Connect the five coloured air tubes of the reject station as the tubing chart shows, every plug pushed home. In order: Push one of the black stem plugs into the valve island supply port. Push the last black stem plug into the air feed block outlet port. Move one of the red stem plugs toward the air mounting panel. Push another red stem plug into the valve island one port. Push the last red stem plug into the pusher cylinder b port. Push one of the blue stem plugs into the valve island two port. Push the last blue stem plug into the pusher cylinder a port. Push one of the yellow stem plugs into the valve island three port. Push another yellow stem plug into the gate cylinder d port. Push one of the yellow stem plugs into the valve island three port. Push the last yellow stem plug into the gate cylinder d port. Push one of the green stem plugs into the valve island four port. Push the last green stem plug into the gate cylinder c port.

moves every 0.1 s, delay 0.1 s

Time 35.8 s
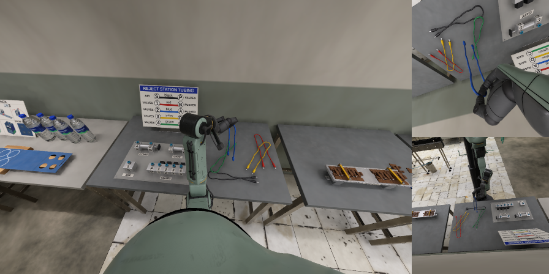C548 R534603371586502551473587542000t523545628i525563630m508554576r487552567e493651299 E485548

hold
hold
hold
hold
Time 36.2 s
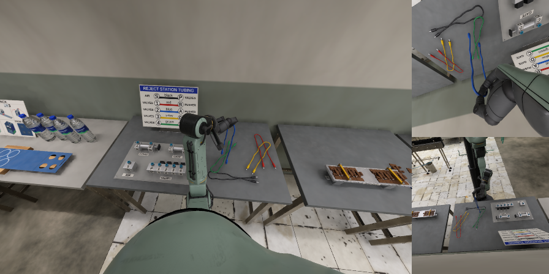C548 R534603371586502551473587542000t523545628i525563630m508554576r487552567e493651299 E485548

hold
hold
hold
hold
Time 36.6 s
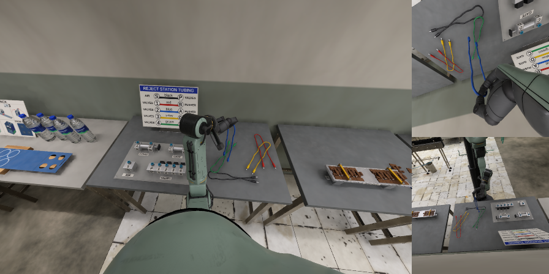C548 R534603371586502551473587542000t523545628i525563630m508554576r487552567e493651299 E485548

hold
hold
hold
hold
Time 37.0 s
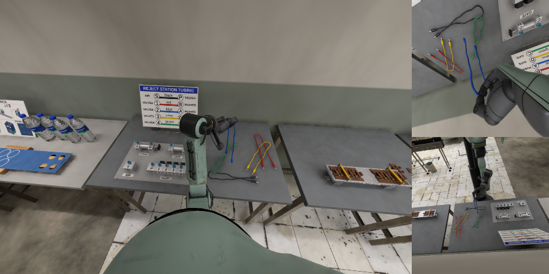C548 R534603371586502551473587542000t523545628i525563630m508554576r487552567e493651299 E485548

hold
hold
hold
R498501509501504504500
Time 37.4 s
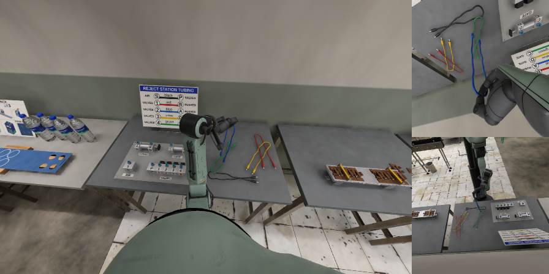C548 R534603371586502551473587542000t523545628i525563630m508554576r487552567e493651299 E485548

R495503520503508508500
R492505531504511513500
R490506537504514516500
R490506539504514518500
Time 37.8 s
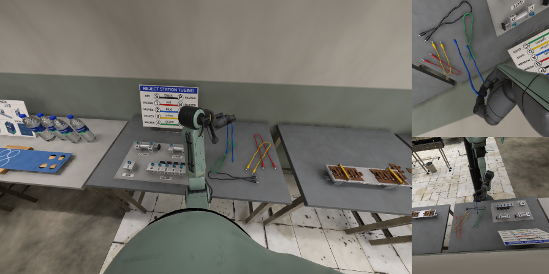C548 R532605379590511542468581548000t523545628i525563630m508554576r487552567e492647305 E485548

R490507539505513519500
R490507538505512520500
R491508537504511521500
R491511536503511521500
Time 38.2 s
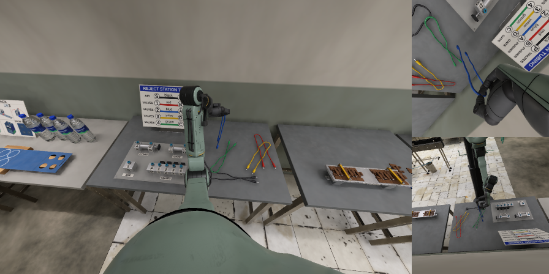C548 R528609396591535522459567562000t523545628i525563630m508554576r487552567e492635319 E485548

R490514535503510522500
R489519532503508522500
R490525528503507522500
R495532517503506521500
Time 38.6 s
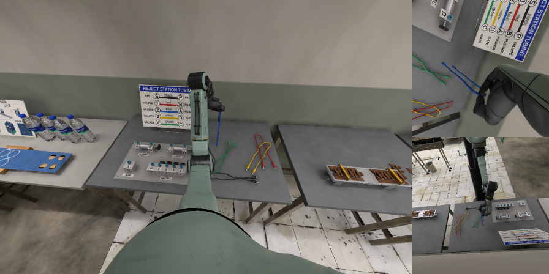C548 R523617411578561509452550572000t523545628i525563630m508554576r487552567e495625328 E485548

R502537505503505520500
R510537490503503515500
R517534478503502510500
R519532472503501507500
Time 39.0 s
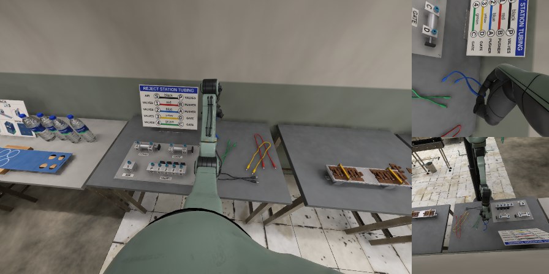C548 R522633413560580506447534578000t523545628i525563630m508554576r487552567e503629324 E485548

R520530471502501506500
R520531472502501505500
R519532474502501505500
R519532474501500505500
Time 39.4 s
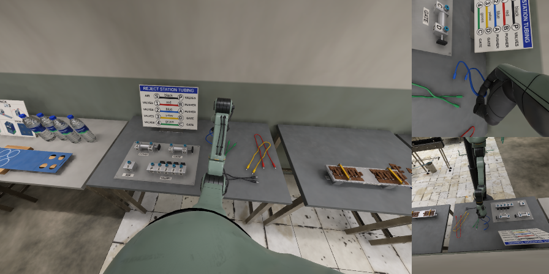C548 R531647401552585508445525580000t523545628i525563630m508554576r487552567e509643310 E485548

R518533474501500504500
R518534475502501504500
R517534476503501505500
R517534476503501505500t503523486
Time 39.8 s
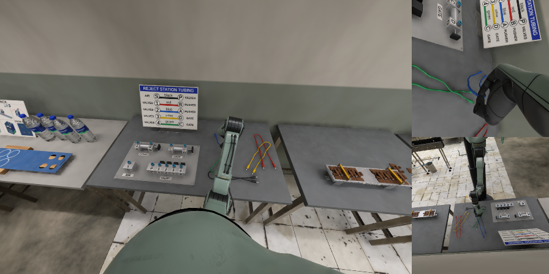C548 R538662390545588511444519581000t523545628i525563630m508554576r487552567e512652295 E485548

R517535477503500505500
R515536478504500506500
R514538479505500507500
R513539481505500507500
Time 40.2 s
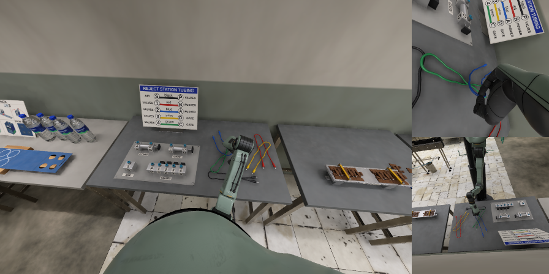C548 R545678380538591515444509582000t523545628i525563630m508554576r487552567e513659279 E485548

R512539483505500507500
R507532489504500506500
R503522495503500505500
R501511499
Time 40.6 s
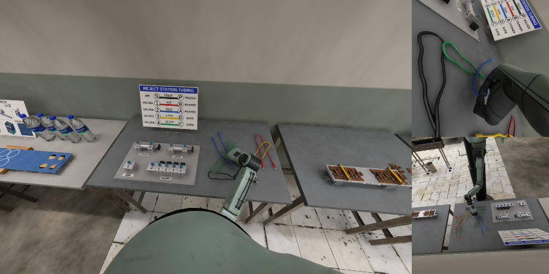C548 R549694373527594522443497582000t523545628i525563630m508554576r487552567e511663268 E485548

hold
hold
hold
R500500499t503520491i504481490m500499501r500499501
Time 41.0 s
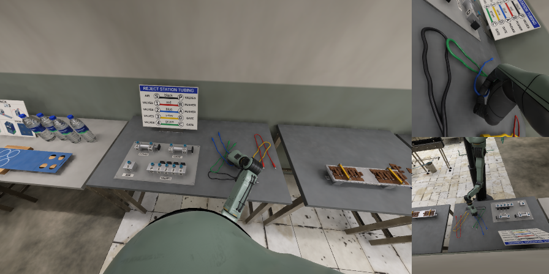C548 R550697373525594524443495582000t523545628i525563630m508554576r487552567e511663267 E485548

Rt500503508i499499508m500499506r500498505
R500500500t498478519i495526518m499499507r500499506
Rt500467517i495535515m499499507r500497509
Rt495463511i496539510r500498508
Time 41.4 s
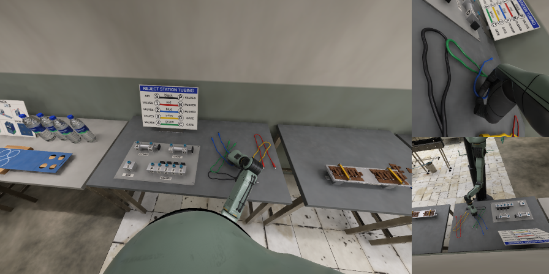C548 R550696373526594524443495582000t521542637i524565639m508553581r487550572e511663267 E485548

Rt496463506i498533503m500500507
Rt501464503i500510501
Rt504470500i500498500
R502511498t512480499i500492500m500500501
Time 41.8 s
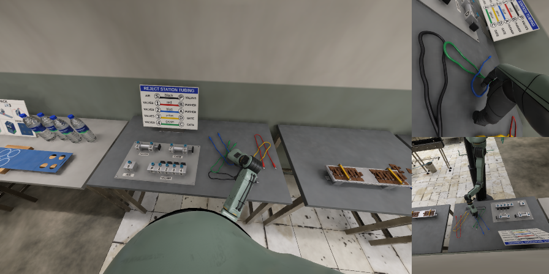C548 R550694373527593524443496582050t509512648i519610650m508552589r487548580e512663268 E485548

Rt513494501
R501508498t510524502i502478500m500500497r500500498
R501505498t510544498i504463496m500500496r500500496
R500500498t510552494i505458492
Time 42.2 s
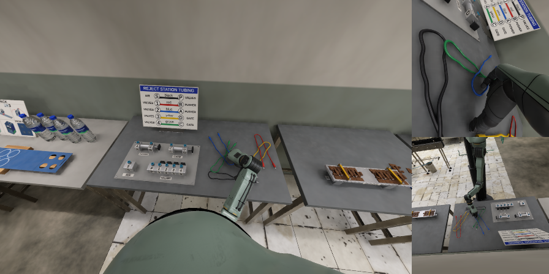C548 R550694373527593523443496582060t511499648i518603650m508553589r487548579e512663268 E485548

R498493500t510543491i505470491m500500496r500500496
R500480499500504501500t504476502i498529504m500500503r500500504
R503468493500510500500t500460505i496542507m500500503
R506467484500516500500t499462504i496538504r500500504
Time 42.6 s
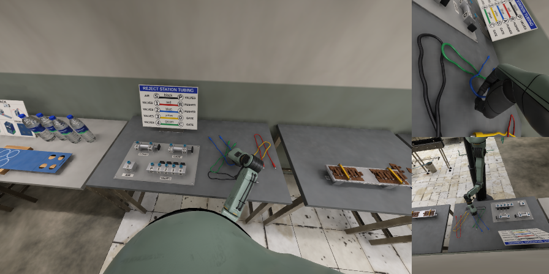C548 R550690372527594522445496583000t521543644i523569645m508553585r487548576e511663267 E485548

R510473476499522499500t500489500i499510500m500500502
R514481473498526498500t500501500i500499500
R515487471498527498500
R516492469498526498500i500498500
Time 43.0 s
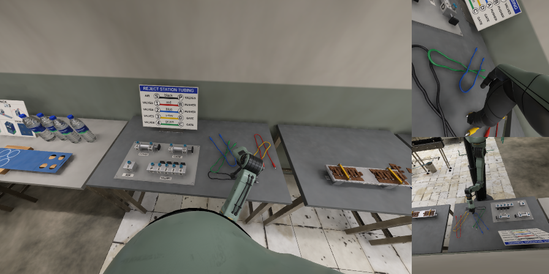C548 R555677362533594512474497596050t520509648i520604650m508552589r487548580e508664264 E485548

R517495468498526498500
R517499468498527498500
R517503470497527497500
R517509473497526497500
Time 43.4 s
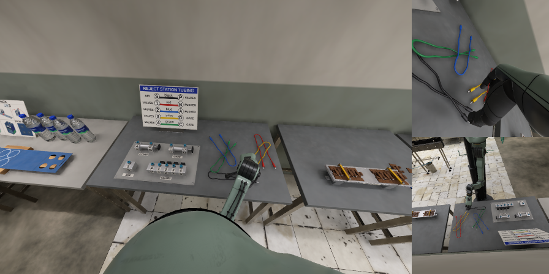C548 R562675348536593496514499599048t520510649i520602650m508552589r487548580e504665257 E485548

R516516476498526498500
R514521482498522498500
R510523491498513498500
R505519498499506499500
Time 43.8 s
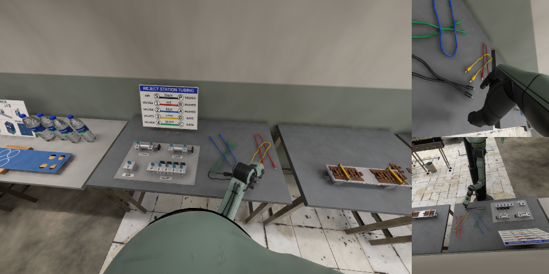C548 R569681336534592480550501587048t520510649i520602650m508552589r487548580e501666253 E485548

R501509500
hold
hold
hold
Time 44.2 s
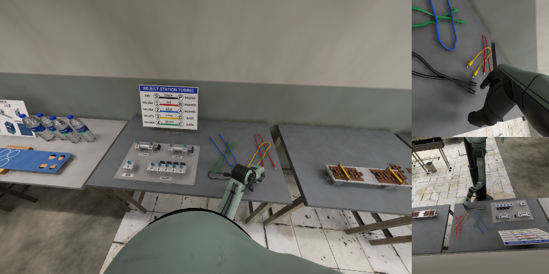C548 R570686336533591477554501584048t520510649i520602650m508552589r487548580e501666252 E485548

R504506498499502499500
R507512496499504499500
R504513497500503500500
R501512499
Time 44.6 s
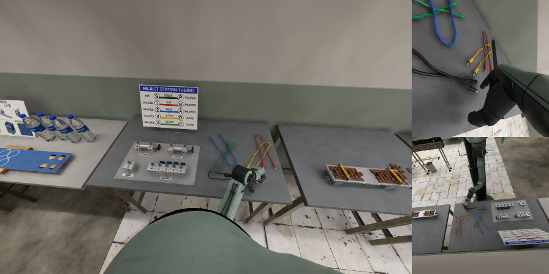C548 R572689334533591475557502582048t520510649i520602650m508552589r487548580e500666252 E485548

R500510499
R499508498
R497505491
R496501486
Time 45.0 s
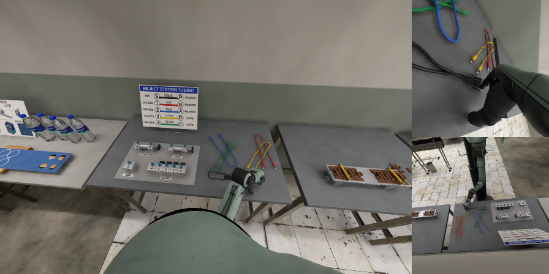C548 R571693333533591475557502582048t520511649i519602650m508552589r487548580e499666250 E485548

R495498494
R493498505
R489499509
R485501506
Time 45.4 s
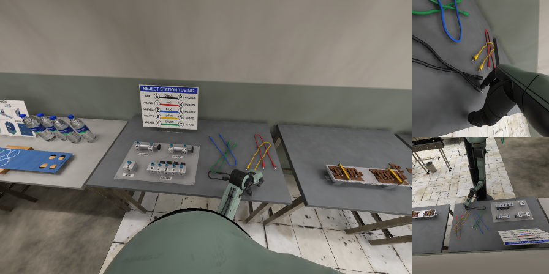C548 R569693332533591476557501582048t520510649i519602650m508552589r487548580e498666247 E485548

R486502492
R490501480
R495500484
hold
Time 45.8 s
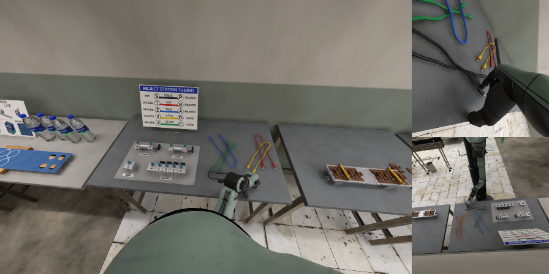C548 R563693328533591475557501582048t520511649i519602650m508552589r487548580e496666243 E485548

hold
hold
R502503498501500499500i500499499
R503506495t500503495i500496493
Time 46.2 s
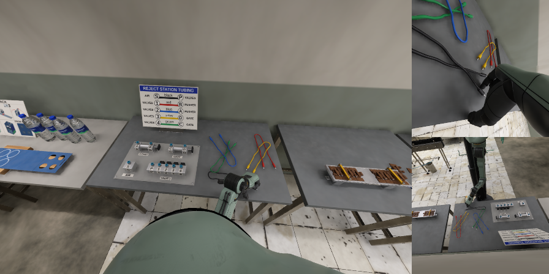C548 R563693328533591476557501582048t520511649i519602650m508552589r487548580e495666241 E485548

R505508494502499499500t501508488i501492488
R507510496502499499500t502509487i503490484
R507508499501499499500t502505500i503490488
R508506504502499499500t501498508i502491493
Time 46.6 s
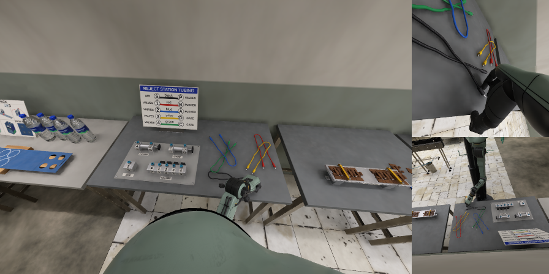C548 R566696326535591478557499582040t519513639i521591635m508552589r487548580e493666239 E485548

R508506508t501498509i501490498
R507509508i500494499
Ri501495500
R504510500t506515498i501496498
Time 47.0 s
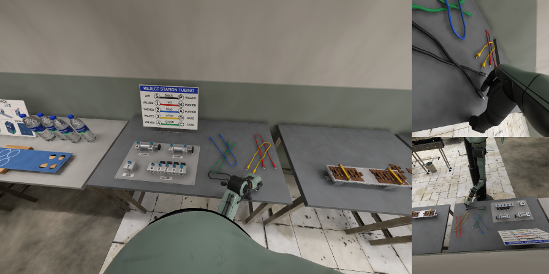C548 R568696329534591478556499583043t514505647i523581631m508552589r487548580e495666241 E485548

Rt506532491i502488495m500500497r500500497
R503509499t508545485i504481490m500500496r500500496
Rt509546485i503482491
R506504507501501499500t510542486i502487495m500500496r500500496
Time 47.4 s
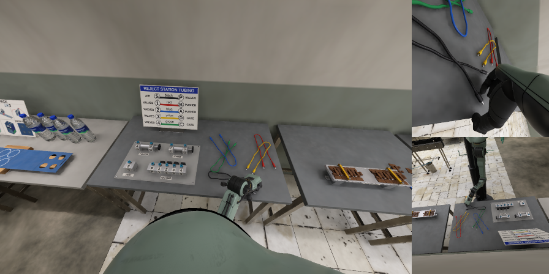C547 R568697327534591476557500582027t513513641i526565623m508552586r487548576e495666242 E485548

R510502515496503502500t510538482i500495500m500500496
R510500518496502503500t510537484i500499502m500500496r500500497
R507499517500501501500m500500496r500501497
R505498516m500500496r500501497
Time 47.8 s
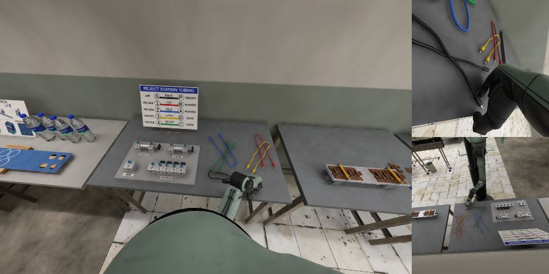C547 R568698327529590468559509580022t512514640i527558622m508552581r487548573e498666247 E485548

Ri500499500m500500496r500501497
Rm500501497r500501497
Rm500501498
Rt511537483m500501499r500501498
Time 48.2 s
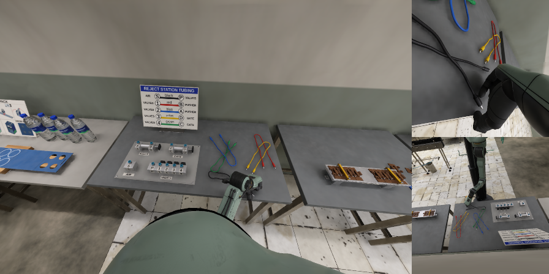C547 R568698327529590468560509580021t512515640i527557622m508553577r487550569e498666248 E485548

Rm500501499r500502499
hold
R507499517
hold
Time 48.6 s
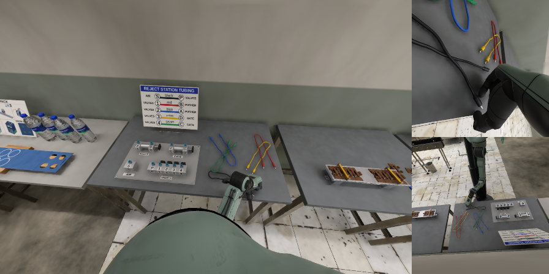C547 R569698327529590468559509580021t512516640i527557622m508554576r487552567e498666248 E485548

hold
hold
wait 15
R505499511t510536483
R504499505t509533484i499505502m500499502r500499502
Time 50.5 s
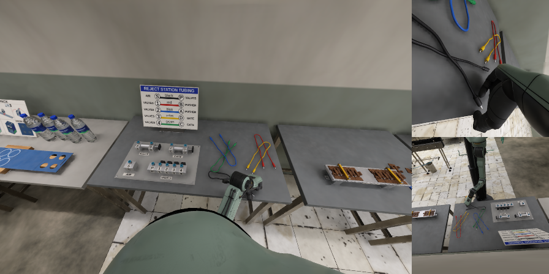C547 R569698327529590468560509580021t512516640i527557622m508554576r487552567e498666248 E485548

R502499503t508521488i497517506m500498507r500497507
R500497504t508508491i496522507m500500508r500499508
R500492506t508503492i497523506m500499510r500497509
R500485508t509502492i498514503r500499506
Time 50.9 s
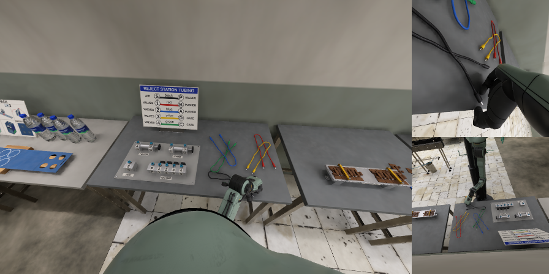C547 R567698323529591469559508580019t515524637i524572628m508553582r487550573e495666243 E485548

R500478509t508505492i499507501m500499505r500499504
R500479503t501501497
R501486500
Rt498500500
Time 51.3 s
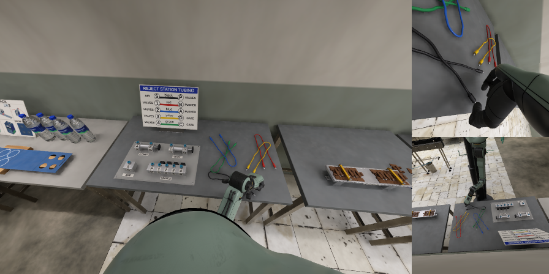C548 R567690325530591471559506580023t524526628i522586631m508552589r487548580e497666245 E485548

hold
hold
R495506500503500498500t500501501i500498500
R492513499507500496500t500505501i500495500
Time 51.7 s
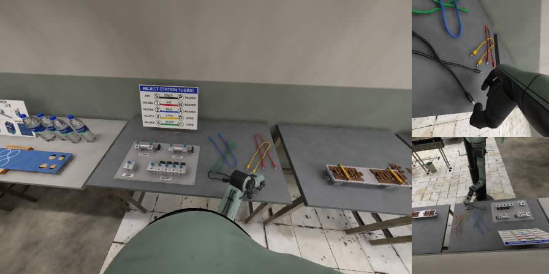C548 R567689325530591471560506580023t522527628i522586631m508552589r487549580e497666246 E485548

R494517499506500496500t500505500i501495500
R497517499504500498500i501495500
R499514500t500502500i500496500
R500510500i500497500
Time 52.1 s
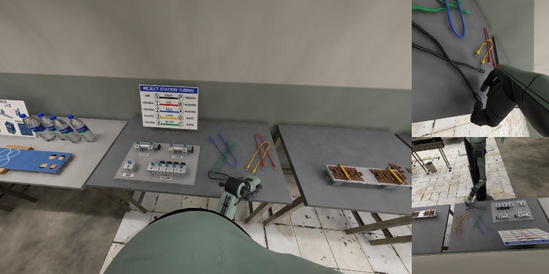C548 R565695325534591478560497580016t522531629i523581630m508552589r487549580e493666238 E485548

Rt500502500
Rt500500499
R500501500t501505498i501493498m500500499r500500498
Rt501511496i502487495m500500496r500500496
